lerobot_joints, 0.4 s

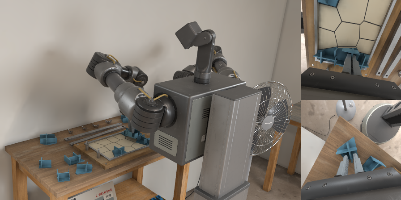R joints 106 43 -122 139 -67 -8 -47, 361 -285 34, 0 0 -100, -75 67 0, 17. L joints 104 -6 -110 94 -68 12 101, 460 -31 61, 0 0 -100, 100 0 0, 3. Torso joints 710. Base. Camera -739 1078 808, 66 -67 -33, -69 -72 8
{"right_j1.pos": 106.4, "right_j2.pos": 42.9, "right_j3.pos": -122.3, "right_j4.pos": 139.3, "right_j5.pos": -67.2, "right_j6.pos": -7.6, "right_j7.pos": -46.7, "right_grip.pos": 15, "left_j1.pos": 103.7, "left_j2.pos": -6.1, "left_j3.pos": -109.6, "left_j4.pos": 94.5, "left_j5.pos": -68.3, "left_j6.pos": 11.8, "left_j7.pos": 100.5, "left_grip.pos": 2, "t1.pos": 710.1, "forward.pos": 0.0, "left.pos": 0.0, "turn_left.pos": 0.0}

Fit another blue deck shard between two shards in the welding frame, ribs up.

{"right_j1.pos": 104.2, "right_j2.pos": 42.8, "right_j3.pos": -122.6, "right_j4.pos": 138.3, "right_j5.pos": -66.8, "right_j6.pos": -9.6, "right_j7.pos": -47.7, "right_grip.pos": 15, "left_j1.pos": 101.6, "left_j2.pos": -6.8, "left_j3.pos": -110.8, "left_j4.pos": 93.1, "left_j5.pos": -67.5, "left_j6.pos": 10.1, "left_j7.pos": 99.9, "left_grip.pos": 0, "t1.pos": 710.2, "forward.pos": 0.2, "left.pos": 0.0, "turn_left.pos": 0.0}
